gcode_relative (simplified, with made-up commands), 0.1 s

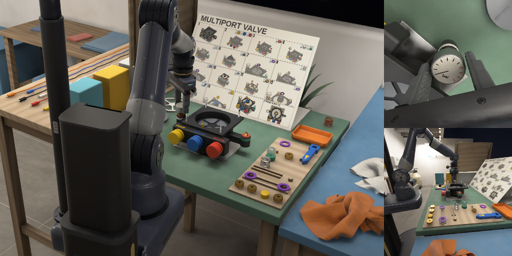R 507 40 106, 0 0 -100, 67 74 0, 49. Base. Camera -966 -470 870, 84 27 -48, 32 -95 4

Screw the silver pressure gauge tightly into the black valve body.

G91 G1 X0.6 Y-0.7 Z0.5 A0.0 B0.0 C9.3 S49.2
